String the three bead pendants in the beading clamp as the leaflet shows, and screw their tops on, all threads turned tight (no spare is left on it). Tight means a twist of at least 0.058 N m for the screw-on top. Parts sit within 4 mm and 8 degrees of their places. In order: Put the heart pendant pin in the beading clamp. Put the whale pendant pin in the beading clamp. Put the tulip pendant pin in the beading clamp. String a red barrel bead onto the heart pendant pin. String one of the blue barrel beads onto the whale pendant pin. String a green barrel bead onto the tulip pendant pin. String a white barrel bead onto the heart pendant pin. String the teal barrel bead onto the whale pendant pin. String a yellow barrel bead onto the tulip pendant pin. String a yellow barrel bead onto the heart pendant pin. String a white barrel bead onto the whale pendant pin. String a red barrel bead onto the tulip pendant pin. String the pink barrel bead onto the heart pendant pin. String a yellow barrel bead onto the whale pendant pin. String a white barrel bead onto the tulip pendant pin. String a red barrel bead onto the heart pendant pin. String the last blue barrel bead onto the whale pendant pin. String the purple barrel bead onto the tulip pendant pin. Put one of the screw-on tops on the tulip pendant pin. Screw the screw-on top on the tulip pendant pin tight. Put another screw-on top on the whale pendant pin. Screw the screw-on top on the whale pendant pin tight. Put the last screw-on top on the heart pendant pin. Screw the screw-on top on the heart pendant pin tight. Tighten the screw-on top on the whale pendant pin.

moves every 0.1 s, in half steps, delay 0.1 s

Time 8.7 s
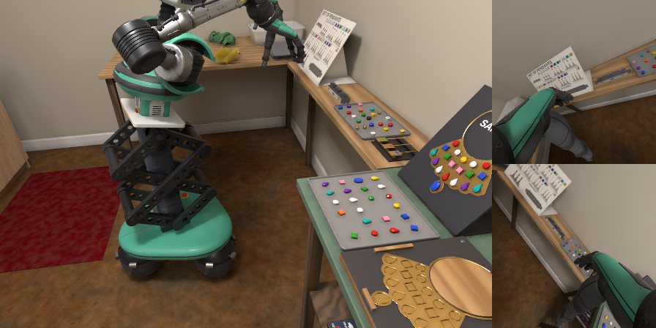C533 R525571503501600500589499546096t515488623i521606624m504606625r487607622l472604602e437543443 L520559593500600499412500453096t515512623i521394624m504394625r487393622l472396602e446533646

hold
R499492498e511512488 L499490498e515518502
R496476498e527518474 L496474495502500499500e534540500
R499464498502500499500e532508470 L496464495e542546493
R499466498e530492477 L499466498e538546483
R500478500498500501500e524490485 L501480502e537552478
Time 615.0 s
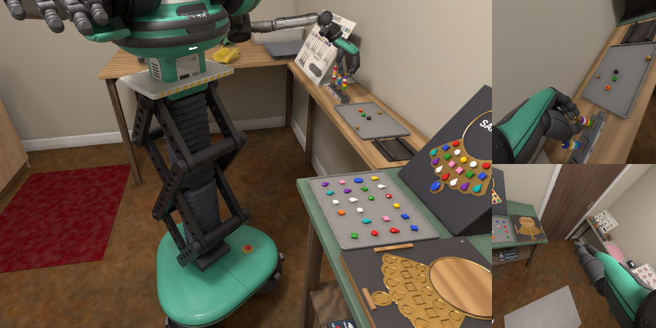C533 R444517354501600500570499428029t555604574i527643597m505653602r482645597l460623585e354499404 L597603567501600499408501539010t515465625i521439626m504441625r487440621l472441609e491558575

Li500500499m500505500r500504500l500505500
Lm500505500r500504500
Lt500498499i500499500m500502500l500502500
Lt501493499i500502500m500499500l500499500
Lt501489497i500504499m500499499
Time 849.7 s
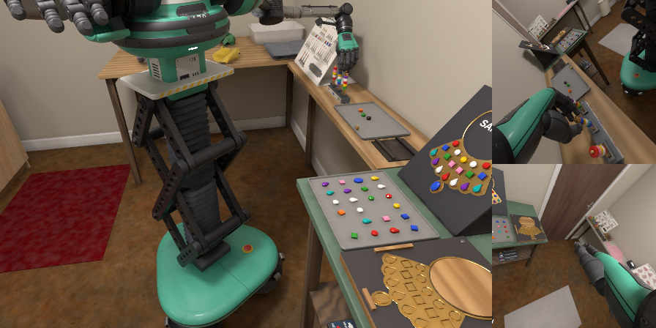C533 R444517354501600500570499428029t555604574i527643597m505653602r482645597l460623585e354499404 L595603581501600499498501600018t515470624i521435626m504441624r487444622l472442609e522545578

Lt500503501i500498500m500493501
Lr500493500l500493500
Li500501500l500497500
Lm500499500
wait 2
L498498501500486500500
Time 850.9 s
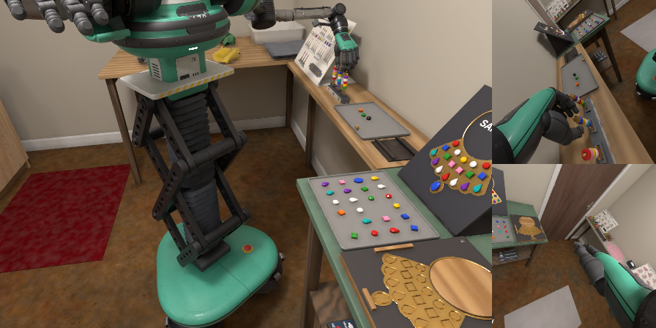C533 R444517354501600500570500428029t555604574i527643597m505653602r482645597l460623585e354499404 L595603581500600500461500592025t515473625i521433626m504433625r487433622l472431609e509550579

L500498500499434498500
L499500498500436500500
L499500498500450500500
L500500500500466500500t500495500i500503500m500503500r500503500l500503500
Lt500493500i500506500m500505500r500505500l500505500
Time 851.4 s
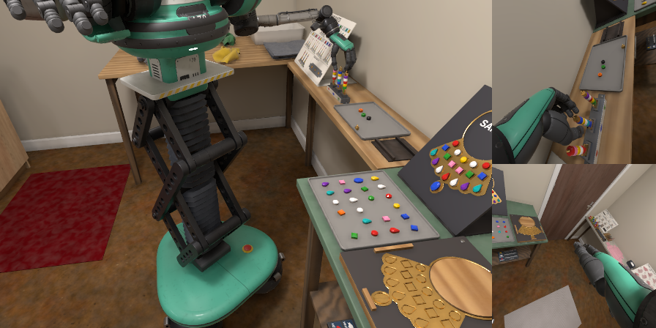C533 R444517354501600500570499428029t555604574i527643597m505653602r482645597l460623585e354500403 L595603582500600499419501559025t515473625i521433626m504433625r487433622l472431609e496554579

Lr500505500l500505500
L500500500500500500500t500494500i500506500m500505500r500505500l500505500
L500500500500498500500t500494500i500506500m500505500r500505500l500505500
Lt500494500i500506500m500505500r500505500l500505500
Lt500499499i500501499m500505500r500506500l500505500
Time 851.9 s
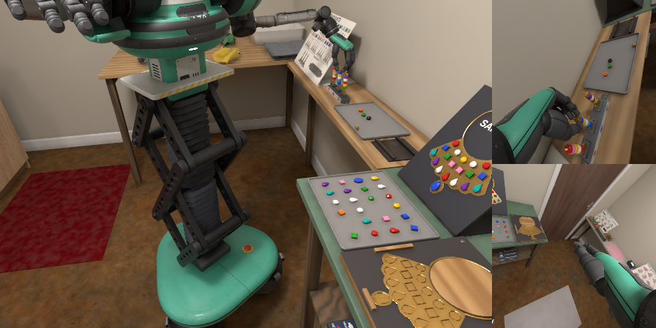C533 R444517354501600500570499428029t555604574i527643597m505653602r482645597l460623585e354500403 L595603582500600499416500555010t515465625i521440626m504441625r487440622l472438609e495554578

Lm500505500r500506500l500505500
Lm500505500r500506500l501505500
L500500500500502500500t500498500i500502500m500503500l501504500
L500500500499508498500t501491498i500505499m500500499
L500500500499516498500t501485495i500508497m500501498
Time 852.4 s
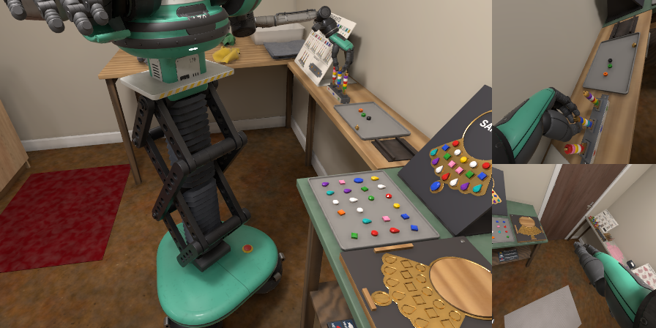C533 R444517354501600500570499428029t555604574i527643597m505653602r482645597l460623585e354500403 L595603582500600499417501556007t515466625i521440626m504447625r487448622l473446609e496554578

L500500500500524500500t502481493i499511496m501502498
L500498500500532500500t502483494m501503498
L503498500500536500500t501485495i499513496l500501500
L503498500500538500500t501486495m500503499
L502498499500538500500t500486495i499515495
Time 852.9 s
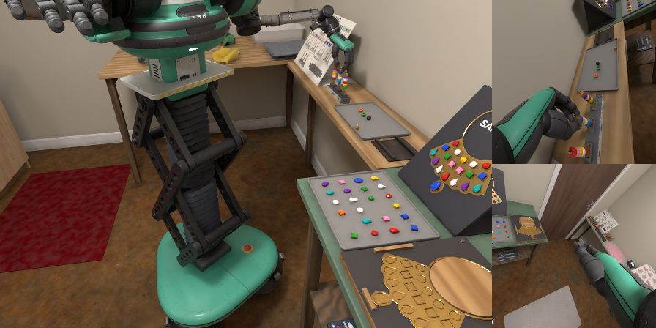C533 R444517354501600500570499428029t555604574i527643597m505653602r482645597l460623585e354500403 L595603582501600499435501576003t516461624i521439626m505447624r487449622l473447609e503552579

L502500499500536500500m500502500e535482504
L502500499500536500500
L500498500500536500500
L500498500500536500500
L500498500500538500500
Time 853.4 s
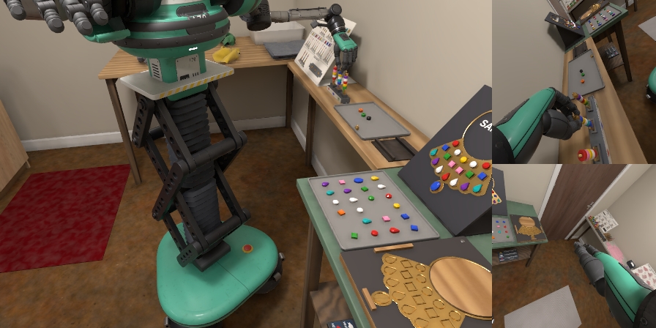C533 R444517354501600500570499428029t555604574i527643597m505653602r482645597l460623585e354499403 L595603581501600498465502594002t517461624i521439626m504450624r487449622l473447609e513548579

L502498499500538500500t498486495m500499501
L502498499502534499500
L502498499503528500500
L500498500501520502500t496487495m500498500
hold
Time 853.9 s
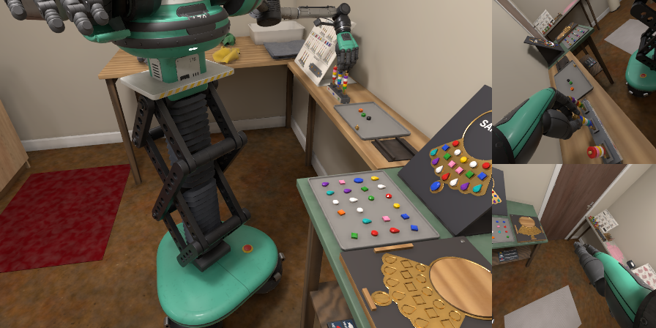C533 R444517354501600500570499428029t555604574i527643597m505653602r482645597l460623585e354499404 L596603581501600499495501600001t518460624i521439626m504450624r487449622l473447609e522545578

hold
L500500500500502500500
Lt495488495
hold
hold
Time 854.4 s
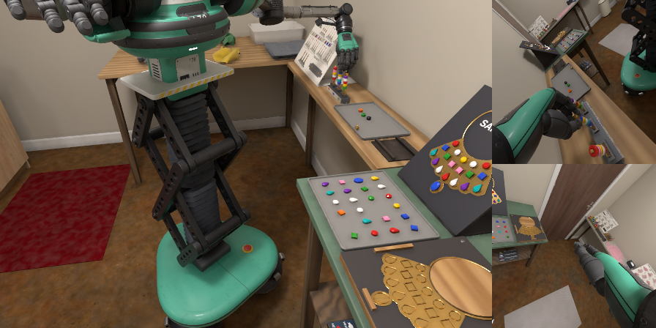C533 R444517354501600500570499428029t555604574i527643597m505653602r482645597l460623585e354499404 L595603581501600499498502600002t517460624i521438626m504450623r487449622l473447609e522545578

hold
hold
hold
Lt501488496i499516494m500498501
hold
L498498501t502493498i500509497m500499500
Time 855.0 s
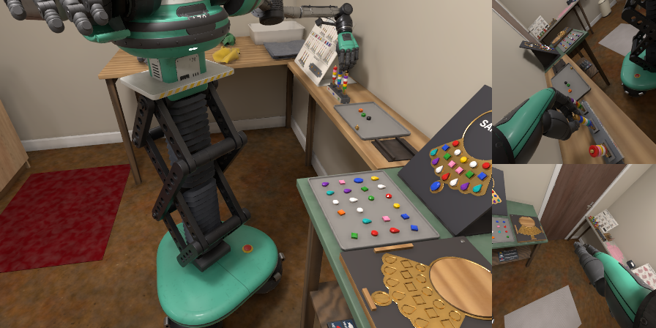C533 R444517354501600500570500428029t555604574i527643597m505653602r482645597l460623585e354499404 L596603581501600499498501600002t512460623i521439626m504449624r487449622l473447609e522545578

L498498504t500499500i500501500m500500499
L500498506t500501500i500499500m500499500r500499500l500499500
Li499498500m500498500r500498500l500498500
L500498500500498500500t500502500i499498500m500497501r500497500l500497500
Lt500502499i500497499m500497500r500496500l500496500
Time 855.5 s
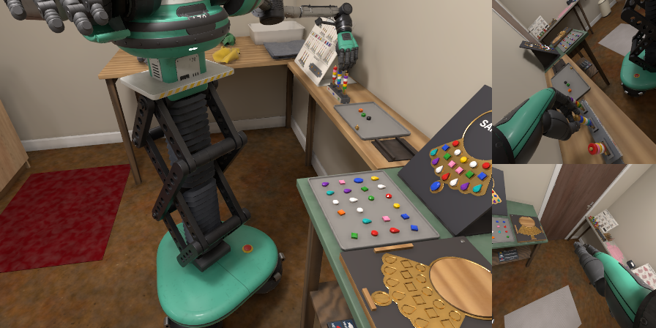C533 R444517354501600500570499428029t555604574i527643597m505653602r482645597l460623585e354499404 L595603582501600499498501600005t512462624i521437626m504448623r487447622l473446609e522544578

Lt501508500i500493499m500489501r500493499l500489500
Lt502509500i500494499m500488501r500488500l500491500
Lt502508501i500498500r500489500l500492500
Lt502504501i500502500m500495501l500494500
hold
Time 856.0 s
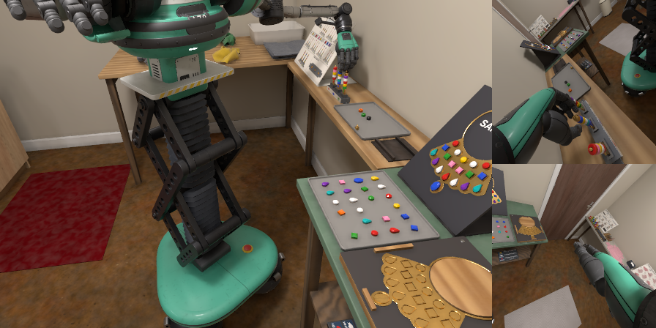C533 R444517354501600500570499428029t555604574i527643597m505653602r482645597l460623585e354499404 L595603582501600499497501600024t514472624i521431626m504435625r487435622l473435609e522544578

Lt501501500
hold
hold
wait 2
L500500500502488499500
L500500500502474499500
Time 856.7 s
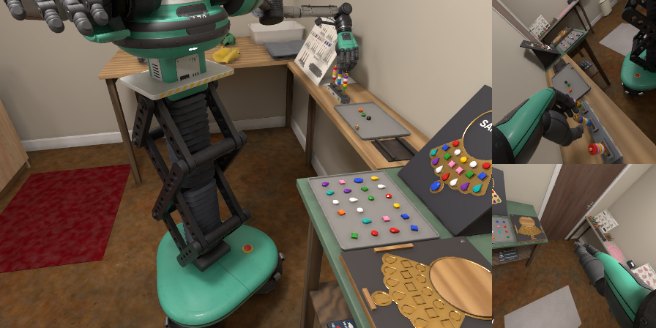C533 R444517354501600500570500428029t555604574i527643597m505653602r482645597l460623585e354499404 L596603582501600499493501600025t515473624i521433625m504434625r487433622l473431609e521545578

L497500500500458500500e455514510
L497500497500442500500
L497500497500436500500
L499500498500434500500
L502500499500434500500
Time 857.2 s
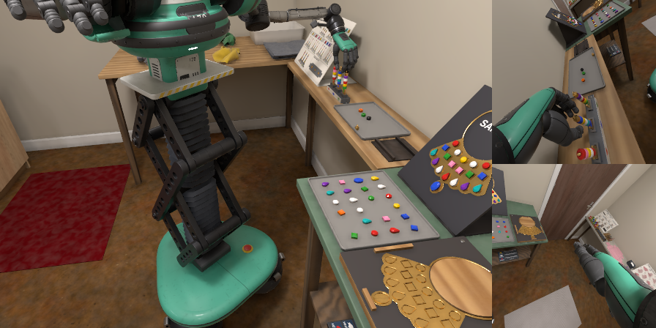C533 R444517354501600500570500428029t555604574i527643597m505653602r482645597l460623585e354499404 L595603582500600500445500583025t515473624i521433625m504434625r487433622l473431609e505551579

L500500497499438498500
L499500498499452498500
L500500500500466500500t500498500i500503500m500503500r500503500l500503500
L500500500500482500500t500495500i500505500m500505500r500505500l500505500
Li500505500m500505500
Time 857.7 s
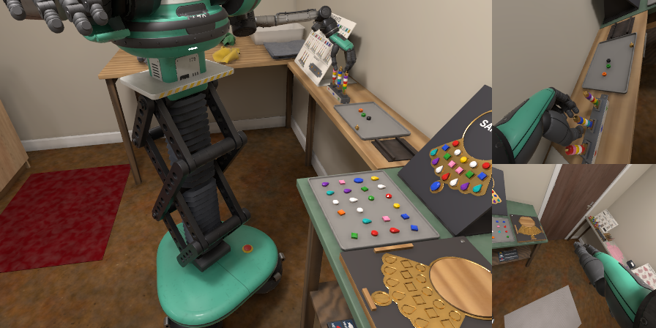C533 R444517354501600500570499428029t555604574i527643597m505653602r482645597l460623585e354499404 L595603581501600500417501555021t515471624i521435625m504436625r487435622l473434609e495554578

Lt500496500i500505500m500505500r500505500l500505500
Lt500496500i500505500m500505500r500505500l500505500
L500500500500500500500t500496500i500505500m500505500r500505500l500505500
Lt500496500i500506500m500505500r500505500l500505500
Lt500501500i500501500m500505500r500505500l500505500
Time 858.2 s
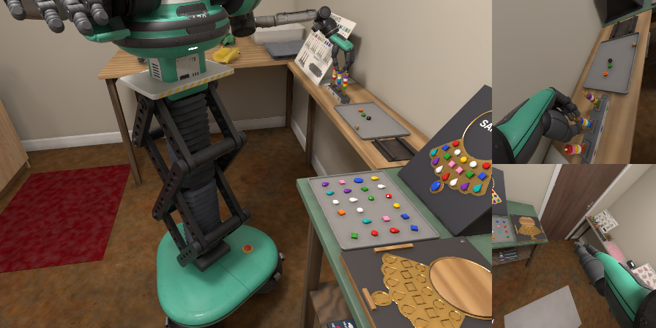C533 R444517354501600500570499428029t555604574i527643597m505653602r482645597l460623585e354499404 L595603582501600500417501555009t515466625i521441626m504444625r487443622l472441609e495554578

Lm500505500r500505500l500505500
Lt501495499i500505499m500501500r500506500l500506500
L500500500500506500500t501488497i499508498m500501499l500504500
L500500500500514500500t502482495i499511497m500501498
L500500500500524500500t502484495i499511496m500502498
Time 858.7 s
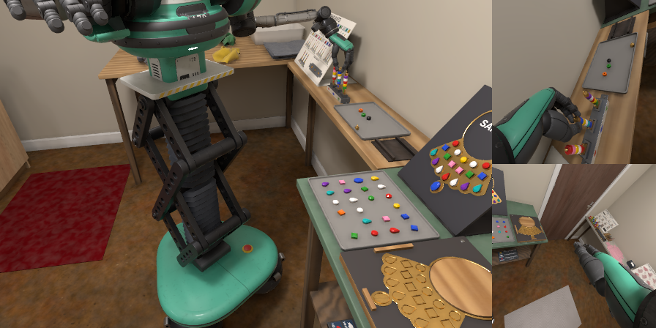C533 R444517354501600500570499428029t555604574i527643597m505653602r482645597l460623585e354499404 L595603582501600500419501559005t514465624i521442627m504447625r487450622l472448609e496554578

L502500499500532500500t502485495i499513495m500503498r500501500l500501500
L503500500500536500500
L503500500498538501500m500503499
L502498499498538501500i499514495
L502498499500536500500
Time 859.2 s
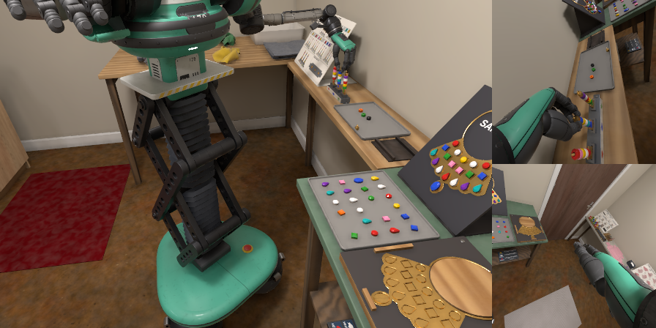C533 R444517354501600500570499428029t555604574i527643597m505653602r482645597l460623585e354499404 L595603581500600499443501582004t516464624i521442626m504448624r487451622l472449609e505551579

L502500499502536499500t499485495m500501500
L502500499500538500500
L500498500500538500500t498488496i499513495
L500498500500536500500t498490496m500499500
L502500499501536502500t497490497m501500500
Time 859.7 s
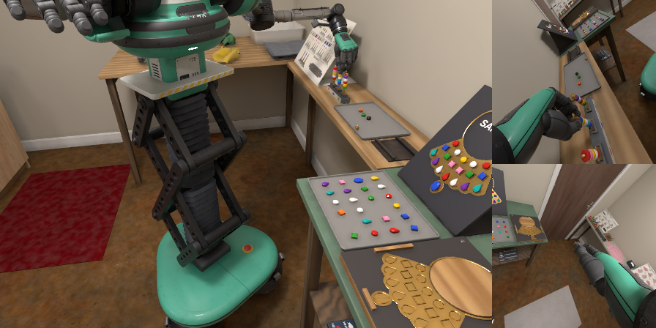C533 R444517354501600500570499428029t555604574i527643597m505653602r482645597l460623585e354499404 L595603581501600499475502597003t517463624i522442626m504449624r487451622l472449609e515548579

L502500499501534502500i498513496
L500498500500528500500t497488496i498514495
L500498500500520500500t497486495i498515495
L500500500500510500500t498490496i499514495m500498500
Lt499489496i499515495
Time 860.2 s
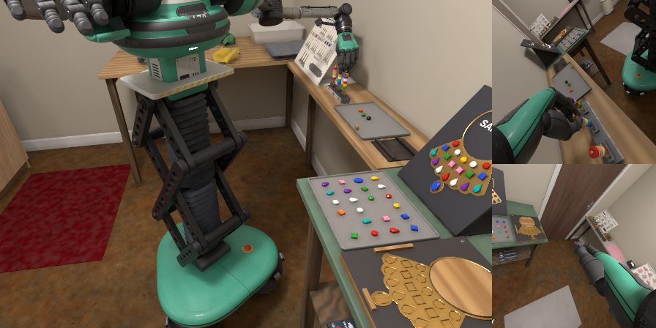C533 R444517354501600500570499428029t555604574i527643597m505653602r482645597l460623585e354499404 L596603581501600499497501600003t515463624i521441627m504450624r487451622l472449609e522545577

Lt499488495i499516494
Lt499486495i498517494m500499501
Lt499485495
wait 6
L500500503500502500500t499488496i499514495
L500500503501504502500t500496498i500505498
Lt500501500i500499500
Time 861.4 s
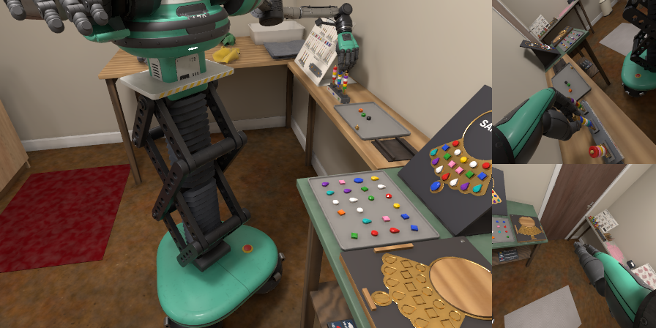C533 R444517354501600500570499428029t555604574i527643597m505653602r482645597l460623585e354499404 L595603581501600499497501600003t515463624i522441627m504449624r487451622l472449609e522545577

L501500502500500500500t500501500m500498500r500498500l500498500
Lt500502500i499499500m500497500r500497500l500497500
Lt500502500i499498500m500496500r500496500l500496500
Lt500505500i500495499m500493500r500494500l500494500
Lt500510500i500491498m500486501r500484500l500485500
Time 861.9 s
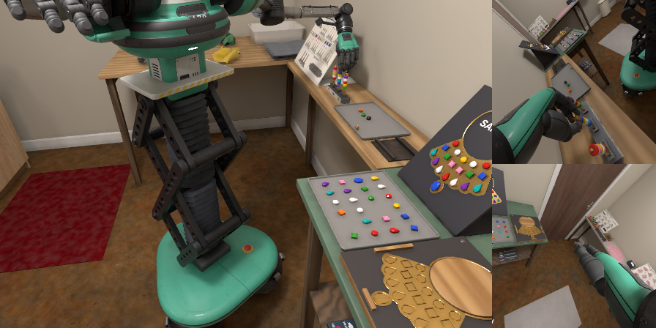C533 R444517354501600500570499428029t555604574i527643597m505653602r482645597l460623585e354499404 L596603582500600499498501600009t515466624i521437627m504446624r487448622l472446609e523545577

Lt500507500i500495498m500489501l500487500
Li500498499
Li500501500m500498500l500496500
Li500502500
hold
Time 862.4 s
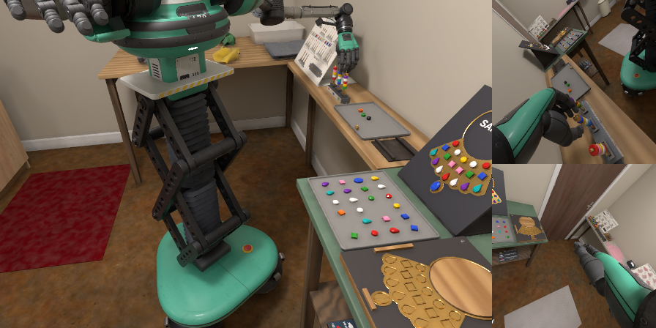C533 R444517354501600500570499428029t555604574i527643597m505653602r482645597l460623585e354499404 L596603582500600499498501600025t515473624i521433625m504433625r487433622l472431609e523545577

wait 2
L497498500502486499500
L497498500502472499500
L497498500500456500500
L499500498500442500500e438520508
L497500500500436500500
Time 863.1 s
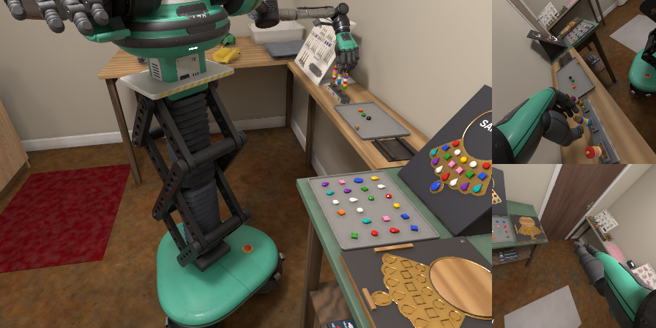C533 R444517354501600500570500428029t555604574i527643597m505653602r482645597l460623585e354499404 L595603581500600500473500596025t515473624i521433625m504433625r487433622l472431609e513549579

L497498500499434498500
L499498498499434498500
L499500498500438500500
L500500500500450500500
L500500500499466498500t500498500i500502500m500502500r500503500l500503500
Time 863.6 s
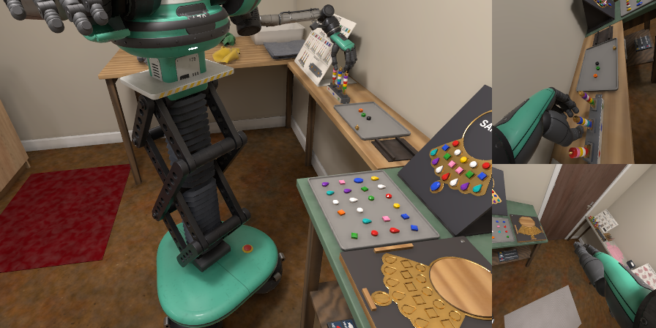C533 R444517354501600500570500428029t555604574i527643597m505653602r482645597l460623585e354499404 L595603581500600500423500564025t515473624i521433625m504433625r487433622l472431609e497554578

L500500500500484500500t500496500i500505500m500504500r500505500l500506500
Lt500496500m500504500r500505500
Lt500496500i500505500m500504500r500505500l501506500
L502500499500500500500t500497500i500505500m500504500r500505500l500506500
Lt500497500i500505500m500504500r500505500l500506500
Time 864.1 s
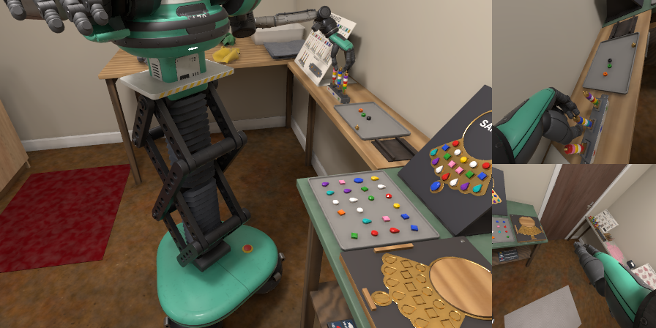C533 R444517354501600500570500428029t555604574i527643597m505653602r482645597l460623585e354499404 L595603582500600500417500555015t515469624i521439625m504438625r487439622l472438609e495554578

Lt500497500i500505500m500504500r500506500l500506500
Lt500496500i500502500m500504500r500506500l500506500
Lt500501500i500500499m500504500r500506500
Li500500499m500505500
L498500501499506498500m500505500
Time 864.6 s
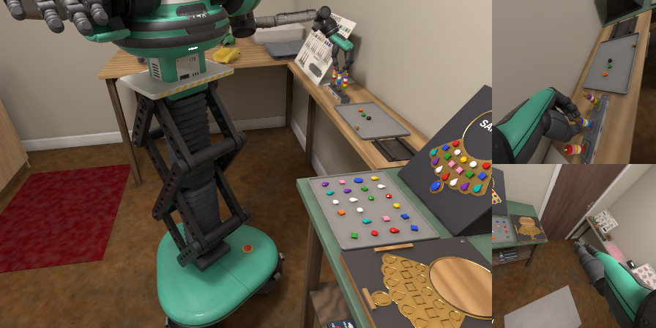C533 R444517354501600500570499428029t555604574i527643597m505653602r482645597l460623585e354499404 L595603581500600500417500555010t515467625i521441625m504444625r487447622l472447610e495554578

L498500501499514498500t500499500m500502500l501499500
L501500502500524500500t500492498i499503499m500500499
L502500499500534500500t501486496i499506498m500501498
L502500499500536500500t501489497i500505499m500501499
L502498499500536500500t501490497i500507498m500502499l500501500
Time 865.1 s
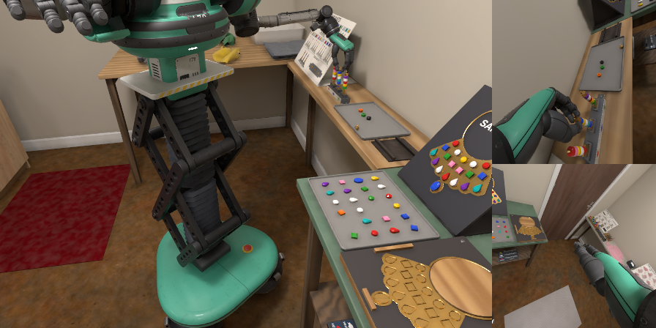C533 R444517354501600500570499428029t555604574i527643597m505653602r482645597l460623585e354499404 L595603581501600499430501571006t516465624i521441625m504447624r487449622l473446610e501553578

L503498500500538500500i500508497
L503498500500538500500t499490497i499509497m500503499
L502498499500536500500i499509497m500502499
L500500500500536500500e535480504
L500500500500536500500
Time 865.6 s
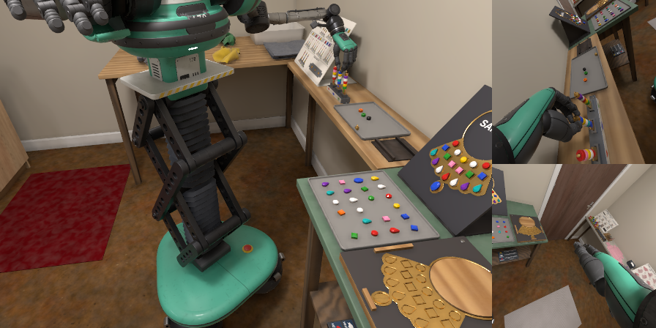C533 R444517354501600500570499428029t555604574i527643597m505653602r482645597l460623585e354499404 L595603581501600499458502591004t517464624i521441626m504448624r487449622l473447609e511549579

L500498500500536500500i499511497
L502498499500536500500t498490497r500501500
L502498499501536502500t498489497i500511496
L500500500501528502500i500512496l500501500
L500498500502520499500t498488496
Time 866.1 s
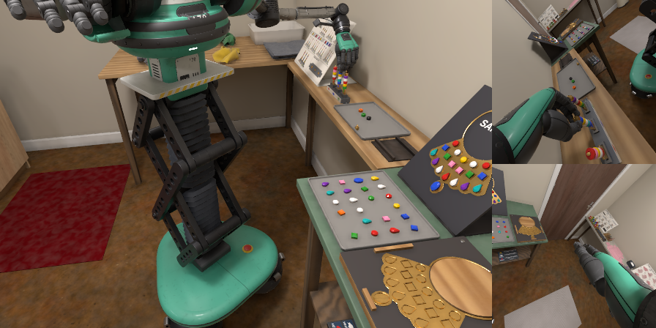C533 R444517354501600500570499428029t555604574i527643597m505653602r482645597l460623585e354499404 L596603581501600499490501600004t517463624i521441626m504448624r487450622l473447609e521545578

Lm500502500
Lt498488496
Lt498487495i498513495m500503499r500501500
hold
Lt498486495m501504498l500501500
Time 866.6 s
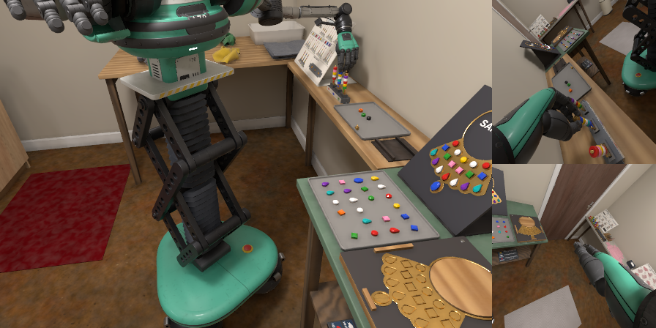C533 R444517354501600500570499428029t555604574i527643597m505653602r482645597l460623585e354499404 L596603581502600499497501600003t516463624i521441626m504448625r487450622l473448609e521545578

Lt499486495i499514495
Lt499485495
hold
hold
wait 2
L498500501500502503500t498488496i500512496m500503499
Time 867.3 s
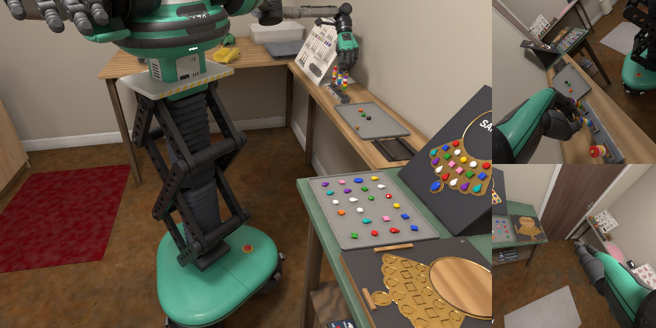C533 R444517354501600500570499428029t555604574i527643597m505653602r482645597l460623585e354499404 L596603581502600499496501600004t516463624i521441626m504448625r487451622l473449609e521545578

L497500503500504503500t499495499i500504499m500501500
Lt500501500i500499500m500499500
Lt500501500i499498500m500498500r500498500l500498500
Lt500502500i499498500m500498500r500497500l500497500
L500500500500498500500t500502500i499498500m500497500r500496500l500496500
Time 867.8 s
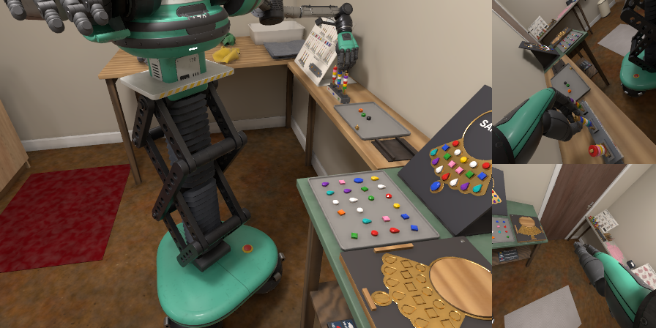C533 R444517354501600500570499428029t555604574i527643597m505653602r482645597l460623585e354499404 L595603581500600499498501600008t516465624i521439626m504447625r487449622l473447609e522545578

Lt500505499i500496499m500493500r500494500l500494500
Lt499508500i500493499m500487500r501490500l500490500
Lt499506500i500495499r500486500l500487500
Li500498500
Ll500493500
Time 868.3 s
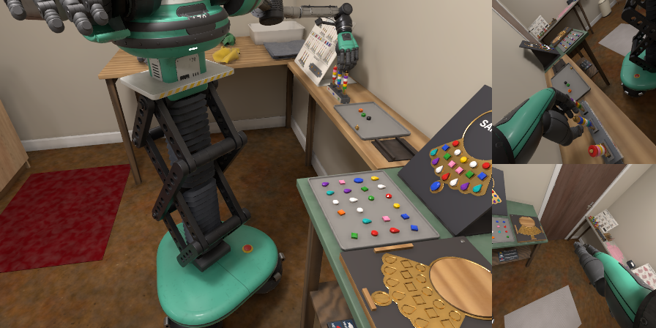C533 R444517354501600500570499428029t555604574i527643597m505653602r482645597l460623585e354499404 L595603581500600499497501600025t515473624i521433625m504434625r487434622l473433609e522545578

hold
hold
L500500500
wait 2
L500500500500488500500
L500500500500472500500
L498500501500452500500
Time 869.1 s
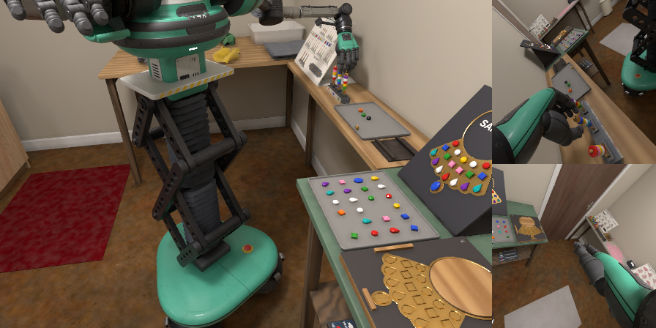C533 R444517354501600500570500428029t555604574i527643597m505653602r482645597l460623585e354499404 L595603581500600499491501600025t515473624i521433626m504433625r487432622l473430609e519546578

L498500501500436500500e431522509
L497498500500428500500
L497498500500426500500
L499500498502426499500
L499500498502430499500
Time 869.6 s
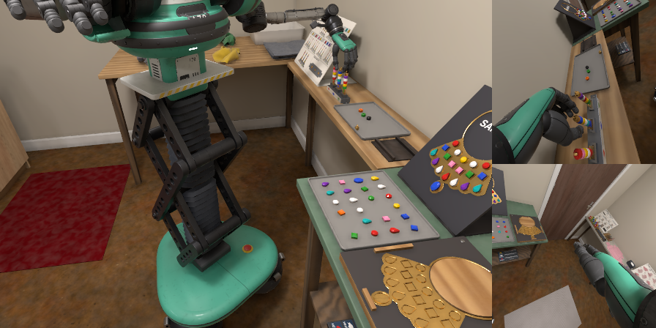C533 R444517354501600500570499428029t555604574i527643597m505653602r482645597l460623585e354499403 L595603582500600500435500576025t515473624i521433626m504433625r487432622l473430609e500552579

L499498498499442498500e453520488
L502498499499458498500t500497500i500503500m500502500r500503500l500502500e471526482
L502500499500480500500t500494500i500506500m500504500r500505500l500505500
Lm500504500r500505500
L500502500500500500500t500495500i500506500m500504500r500505500l500505500
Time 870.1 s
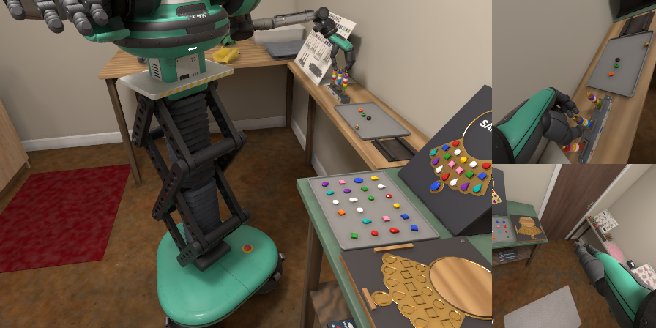C533 R444517354501600500570500428029t555604574i527643597m505653602r482645597l460623585e354499404 L595603582500600500411500545018t515469624i521437626m504436625r487436622l473433610e493556577

Lt500496500i500506500m500504500r500505500l500506500
L500500500500498500500t500496500i500506500m500504500r500505500l500506500
Lt500501500i500501499m500504500r500506500l500506500
Li500500499m500505500r500506500l500506500
Lr500506500l500506500
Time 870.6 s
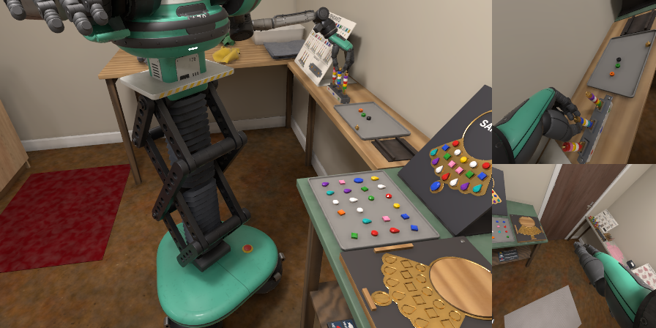C533 R444517354501600500570499428029t555604574i527643597m505653602r482645597l460623585e354499404 L595603582501600500410501544011t515467625i521441626m504442625r487444622l472442610e493557576

L500500500500502500500m500505500
L500500500500508500500m500505500
L500500500498516501500t500498500m500502500
L500498500498526501500t501492498i500504499m500500499l500499500
L502498499499536498500t501486496i500507498m500500499
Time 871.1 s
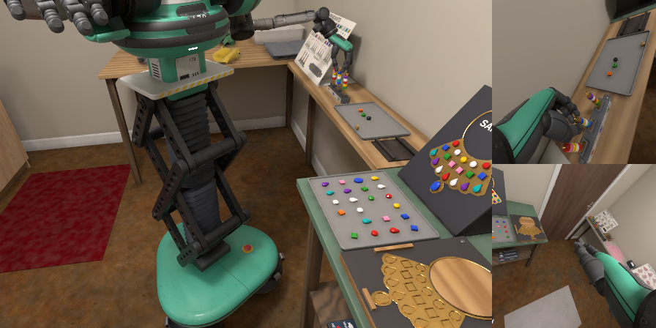C533 R444517354501600500570499428029t555604574i527643597m505653602r482645597l460623585e354499404 L595603582500600499414500552008t515467625i521441625m504448625r487449622l472447610e495556577

L503500500499540498500t501485495i500508497m500501499
L503500500500542500500i499509497
L502498499500542500500i499511496m500502499r500501500l500501500
L502498499500542500500t500491497
L502498499500542500500t500492498i499511497
